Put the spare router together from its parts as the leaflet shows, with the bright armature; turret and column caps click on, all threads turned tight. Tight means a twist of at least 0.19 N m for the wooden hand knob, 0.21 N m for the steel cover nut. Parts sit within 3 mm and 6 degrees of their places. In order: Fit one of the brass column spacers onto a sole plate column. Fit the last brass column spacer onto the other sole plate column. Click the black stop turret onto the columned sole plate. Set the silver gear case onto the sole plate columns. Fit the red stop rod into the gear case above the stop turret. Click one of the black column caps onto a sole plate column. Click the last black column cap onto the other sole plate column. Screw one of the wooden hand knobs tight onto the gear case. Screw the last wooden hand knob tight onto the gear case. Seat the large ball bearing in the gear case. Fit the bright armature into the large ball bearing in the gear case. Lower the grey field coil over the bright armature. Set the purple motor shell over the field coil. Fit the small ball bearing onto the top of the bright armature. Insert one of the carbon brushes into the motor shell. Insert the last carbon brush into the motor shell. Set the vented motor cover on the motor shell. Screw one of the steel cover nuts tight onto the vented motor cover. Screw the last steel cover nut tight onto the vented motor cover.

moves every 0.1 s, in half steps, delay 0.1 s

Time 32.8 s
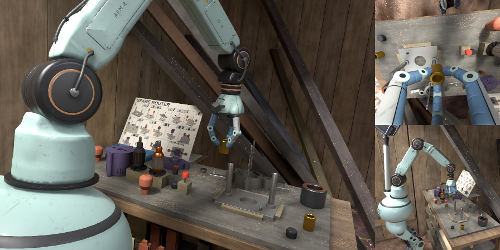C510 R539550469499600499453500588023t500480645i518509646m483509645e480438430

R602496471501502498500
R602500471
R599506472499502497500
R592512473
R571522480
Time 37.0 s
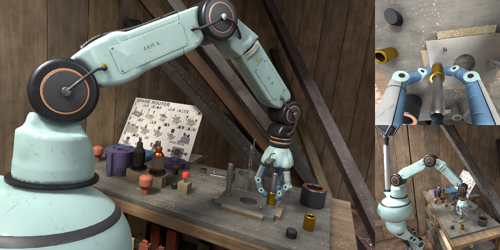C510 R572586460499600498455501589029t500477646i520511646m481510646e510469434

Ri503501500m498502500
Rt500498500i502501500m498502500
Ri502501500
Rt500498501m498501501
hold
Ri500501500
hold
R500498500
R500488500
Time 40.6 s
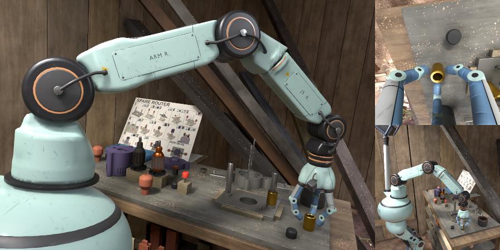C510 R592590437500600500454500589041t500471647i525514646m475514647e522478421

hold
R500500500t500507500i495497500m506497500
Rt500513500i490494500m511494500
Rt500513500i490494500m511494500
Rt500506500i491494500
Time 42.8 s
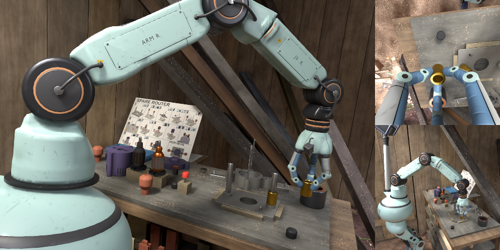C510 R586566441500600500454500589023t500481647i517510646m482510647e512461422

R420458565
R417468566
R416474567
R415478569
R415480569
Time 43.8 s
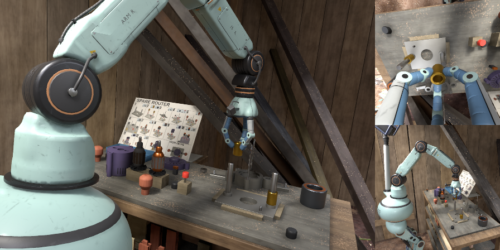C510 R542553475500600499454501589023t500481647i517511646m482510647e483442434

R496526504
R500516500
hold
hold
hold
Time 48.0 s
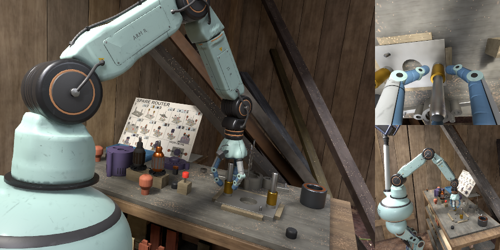C510 R541584476502600500454501589038t500473647i524514646m477514646e493456443

R498450499
R498430499
R498422499
R496426503500496500500
R480444517498490499500
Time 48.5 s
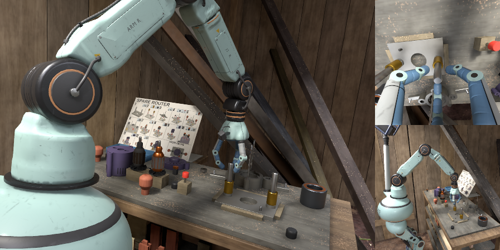C510 R541567476502600500453501588038t500473647i524514646m477514646e486446438

R460464531497482501500t500499499m499500500
R438480547499474502500
R423490559500470500500t500499500
R414498564498468499500
R411502565498468499500
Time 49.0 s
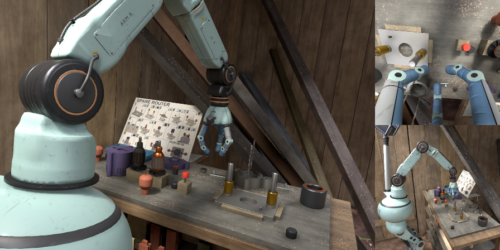C510 R526561487503600500436502577039t500472646i524514646m476514646e478443439

R414506564499468502500
R414506564499468502500
R416506565499468502500
R414508564500468500500
R413508566500468500500
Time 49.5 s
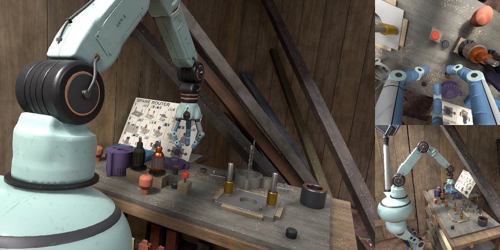C510 R502563504503600499416503554039t500472647i524514646m476514646e468443447

R413506566499468502500
R414506564499468502500
R414508564502468501500
R414506564500468500500
R414506564499468502500
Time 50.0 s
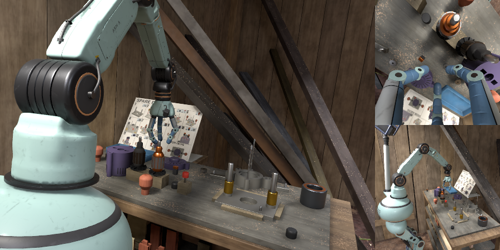C510 R478565521504600499404504526039t500472647i524514646m476514646e458447455

R413506566499468502500
R414508564499468502500
R415508562500468500500
R415508562500468500500
R414506564499468502500
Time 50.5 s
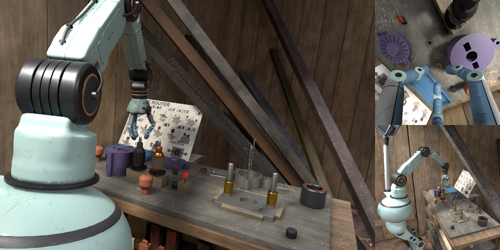C510 R455567538504600498400504496039t500472647i524514646m476514646e448456465

R414508564499468502500
R415516562502468501500
R416526560502468501500
R425540556500470500500
R434554550500470500500
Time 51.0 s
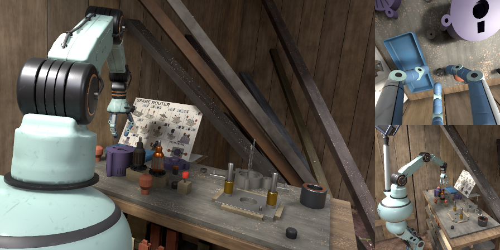C510 R431571554504600499406503466039t500472647i524514646m476514646e437471475

R458562535499474502500
R475564519499478502500
R489550508502486501500
R496532503
R500516500
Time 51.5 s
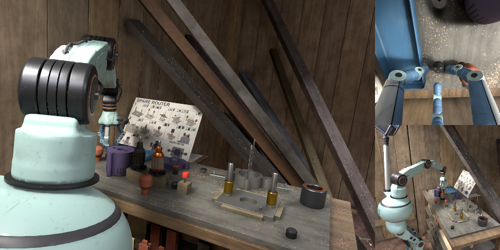C510 R423587561504600499414502449039t500472647i524514646m476514646e431491481

R503506499500500500500
hold
hold
hold
R498506499
R498516499501500503500
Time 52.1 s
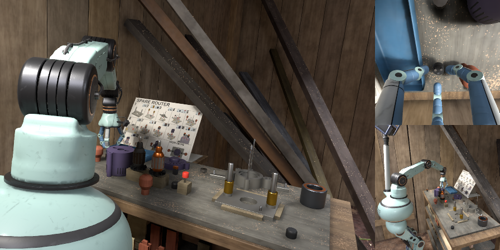C510 R423587560504600499414502449039t500472647i524514646m476514646e431492482

R498528499502500505500
R498534499502500505500
R501528498
R500520500501502503500
R500510500
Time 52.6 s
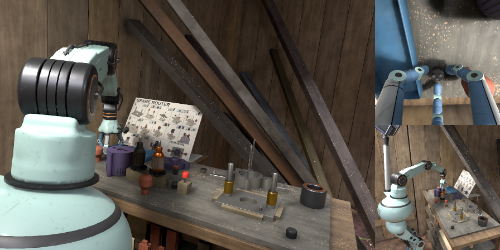C510 R422594560500600499414500449039t500472647i524514646m476514646e431495482

hold
hold
Rt500506500i495497500m504498500
Rt500512500i490494500m510495500
Rt500512500i490494500m510494500
Rt500505500i494496500
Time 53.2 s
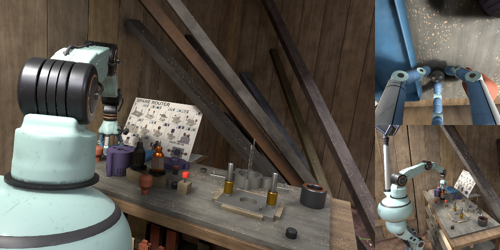C510 R422595560500600500414499449030t500477647i520511647m480512646e432495482

Rt500504497i494497496m505496496
Rt500509494i487493492m512493492
Rt500514492i483491489m517490489
Rt500513494m517491491
hold
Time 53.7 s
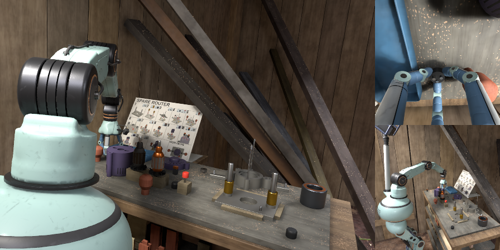C510 R422595560500600500414499449023t500481646i517510646m482510646e432495482

Rt500511495i485492492
hold
R500498500
R500488500
R500474500
R500454500
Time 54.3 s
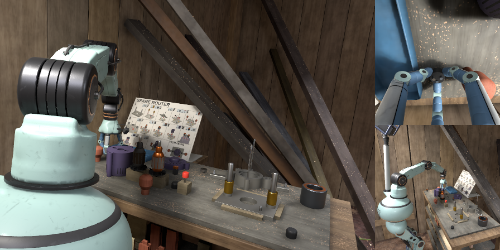C510 R422594560500600500414499449023t500481646i516510646m482510646e432495482

R500440500500504500500
R501434498500520500500
R504432496500538500500
R518428487499552502500
R535426475499562502500
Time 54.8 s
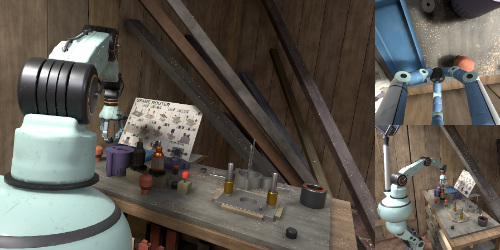C510 R423577559500600500406500467023t500481646i516510646m482510646e432484479

R552436459498568499500
R565454448498568499500
R575472441499568502500
R578482439499570502500
R579490437498570499500
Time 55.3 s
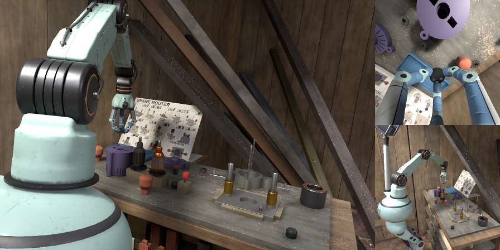C510 R440564547499600500405499530023t500481646i516510646m482510646e440464470

R580494435498570499500
R579498437498570499500
R581498438497570501500
R581498438497570501500
R579496437498570499500
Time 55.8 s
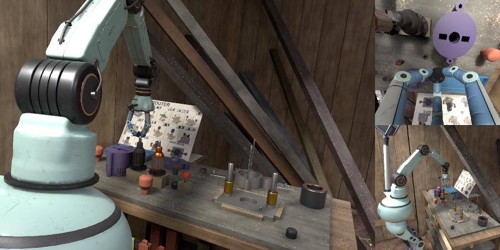C510 R461563530499600500443499582023t500481646i516510646m482510646e450451460

R579496437498570499500
R580498435500572500500
R582498436498570499500
R581496438498570499500
R579498437498570499500i486491492m517492491
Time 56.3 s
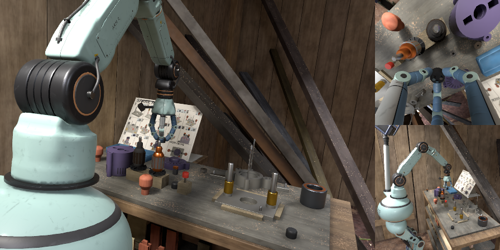C510 R483562513499600500506500600023t500481646i516510646m482510646e459444451

R579498437500570500500
R579498437500570500500
R579496437498568499500
R579496437498570499500
R579498437498570499500
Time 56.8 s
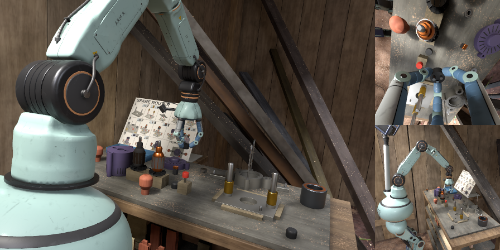C510 R505561496499600500566501575023t500481646i517509646m482511646e468441444

R579498437498568499500
R579498437498568499500
R579498437500570500500
R580498435500570500500
R579496437499570497500
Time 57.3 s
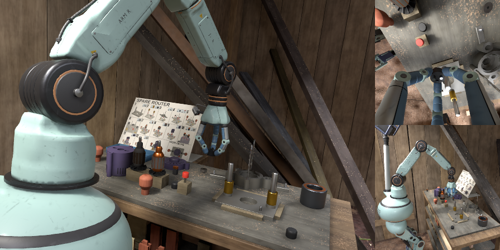C510 R527561480499600500598501519023t500481646i517509646m482511646e477441437

R579496437499570497500i485493492
R579500437498568499500
R579502437498570499500
R578510439498570499500
R575518441500568500500
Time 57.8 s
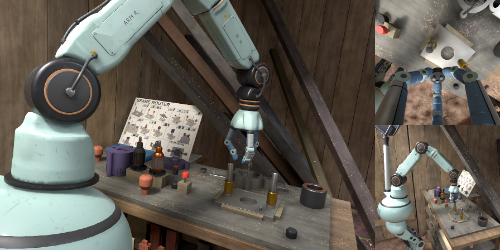C510 R549561463499600500589501454023t500481646i517510646m482511646e488443431

R564530449501562498500
R547540461499552497500
R527546478498538499500
R513546493500524500500
R503548499501512498500
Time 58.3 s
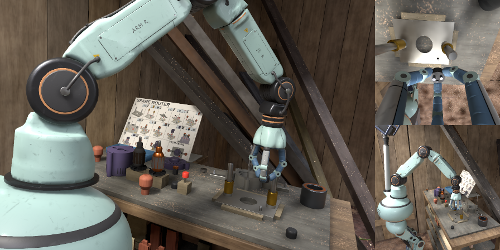C510 R562570453499600500557500418023t500481646i517510646m482511646e500451428

R500550500
R499550502
R499548502
R500540500
R500530500
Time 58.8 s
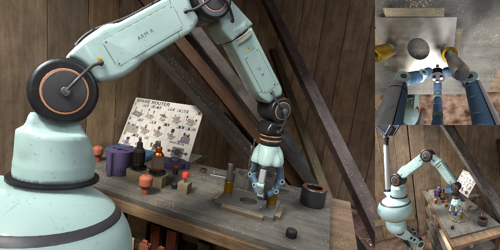C510 R562584453500600500555500416023t500481646i517510646m482511646e506459431

R500518500
hold
hold
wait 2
R500500500496498500500
R500502500492496503500
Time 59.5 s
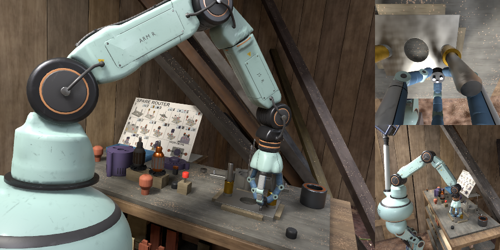C510 R562587453500600500555500416023t500481646i517510646m482511646e507461432

R500504500492496503500
R500506500493496501500i485493492m516490491
R499510502
R499512502
R500512500
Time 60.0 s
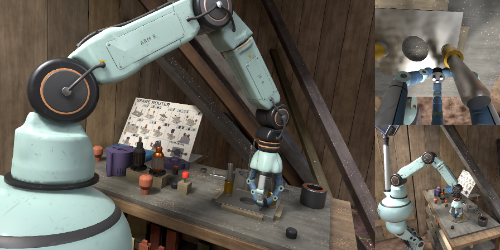C510 R562589453499600494557496418023t500481646i517510645m482510646e507463434

R500512500
R500512500
R500512500
hold
R500502500
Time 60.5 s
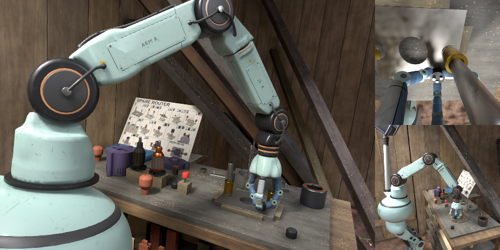C510 R562591453499600494557496418023t500481646i516510645m482510646e508465434

hold
hold
R500506500t500519490i476487485m526486483
R500512500t500528482i466481473m536481470
R500518500t500529482i466480472m536480470
R500522500
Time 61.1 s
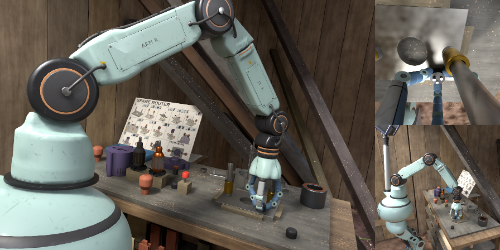C510 R562592453499600494558496418021t500482645i515510645m483511644e509465434

R500528500
R500530500t500528482i466479472m534479473
R499530497
R499530497
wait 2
R499524497
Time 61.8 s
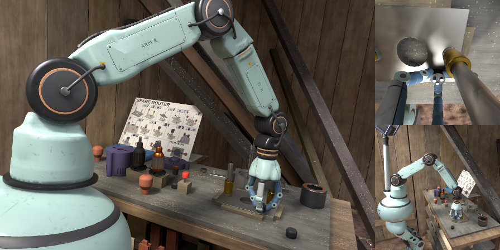C510 R562593453500600495558496418021t500483644i515511644m483511644e509466434

R499518497
R499510497
R499504497
R499498497
R499494497
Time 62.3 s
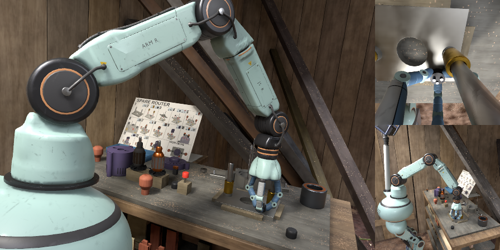C510 R562593453499600494558496418021t500482644i515510644m483511645e509466434

hold
hold
R500494500
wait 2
R500498500
Rt500522488i473483481m528483481
R500500500t500508497i490494495m510494495
Rt500499500i501500500m499500500
Rt500498500i502501500m498501500
hold
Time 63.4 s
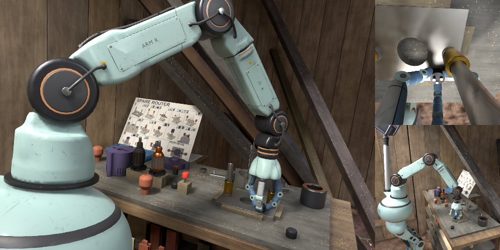C510 R562593453499600494558496418024t500481645i516511645m482511645e509466434

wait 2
Rm501500500
hold
Rt500500499
Rm501500499
R500498500
R500488500
R500474500m501499500
R501450498
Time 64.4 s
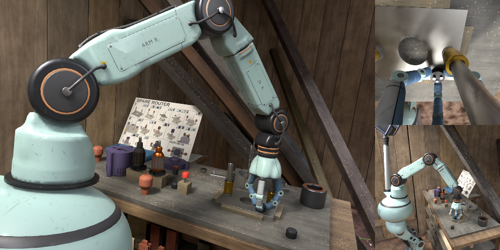C510 R562591453499600494558496418028t500478644i518512645m481513645e508465434

R499430497i501500500
R498418499t500498502i503501501m498500501
R500416500500502500500t500497502i504501501m497501501
R500414500500510500500t500496502i503501501m497501501
R500416500500520500500t500492501i507503501m493504501
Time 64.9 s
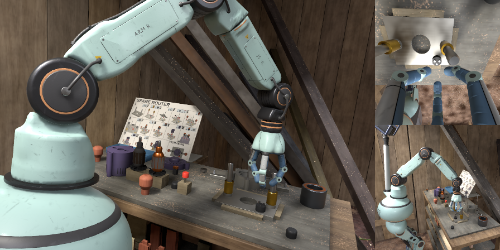C510 R562571453499600495556496417031t500477646i521512646m480512646e502454431

R500418500500528500500t500481501i517509501m483509501
R501418503501534498500t500471500i526514500m474515500
R503424513503534499500t500465500i531518500m469518500
R504436527503532499500t500473500i524514500m476514500
R509462549500532500500
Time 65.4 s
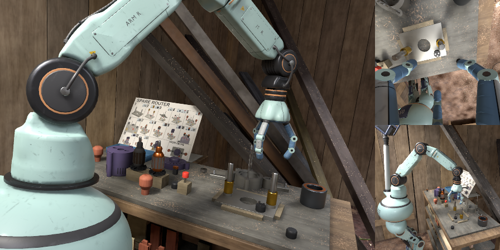C510 R562549454499600496531497405101t500440647i550529647m450529647e494445426

R510490568500532500500m494503499
R513514576501534498500
R513530576503536499500
R514538574503536499500
R512542573504534497500
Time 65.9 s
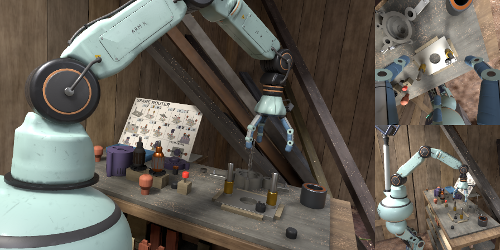C510 R565550473499600497500497400121t500431647i559534647m440534647e496451434

R512544573504534497500
R511544571503536499500
R511544571503536499500
R512544569503534499500
R511540566503532499500
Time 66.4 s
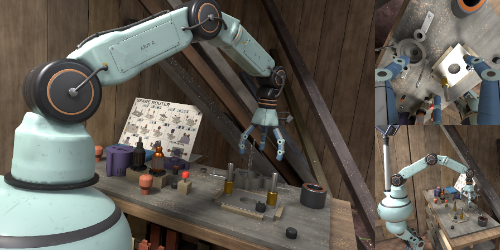C510 R568563494499600499464498407121t500431647i559534647m440534646e503471446

R510536559503528499500
R501524550501518498500
R494516542501508498500
R489512539
R491516536
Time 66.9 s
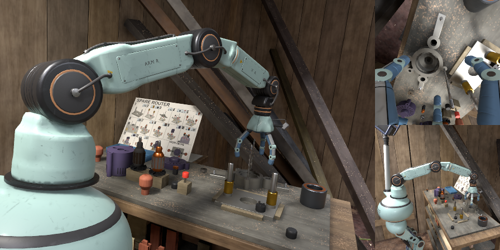C510 R568569507499600499451499413121t500431647i559534647m440534646e505484452

R494528524
R496536512
R498534504
R499528502
R500516500
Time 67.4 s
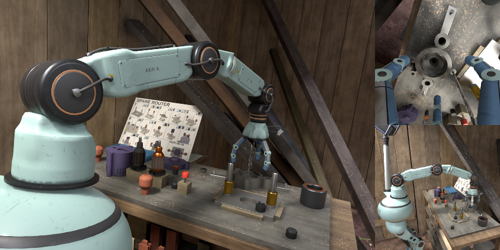C510 R567577511500600499451499413121t500431647i559534647m440534646e505491455

hold
hold
hold
hold
R502506501
R501516503500502500500
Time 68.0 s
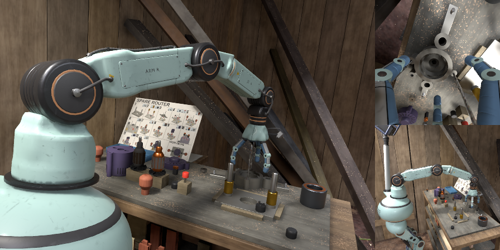C510 R567578511500600500451499413121t500431647i559534647m440534646e505492455

R503528504
R502536505
R503540504
R502540501
R500530500503502499500
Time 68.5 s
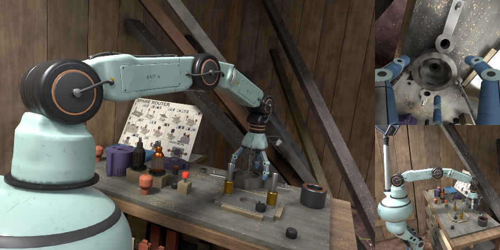C510 R568587512500600499450499413121t500431647i559534647m440534646e506499456

R500520500
R500508500500500500500
hold
R500500500
hold
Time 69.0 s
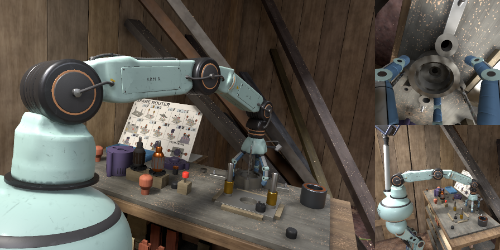C510 R568591512500600500450500414121t500431647i559534647m440534646e507502456

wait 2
Rt500512499i491495499m511494500
hold
Rt500510500i491495500m511494500
Rt500495500i499500500m501499500
Rt500510501i482490500m519488500
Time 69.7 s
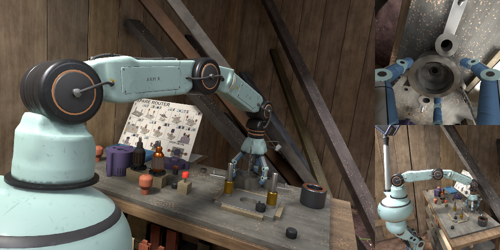C510 R567591512500600500449500414104t500439647i550529647m447531646e507502456

Rt500527498i464479492m538477493
Rt500539494i454473483m551470484
Rt500539494i459477485
hold
Rm548470484
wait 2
R500488500m547469483
R500476500
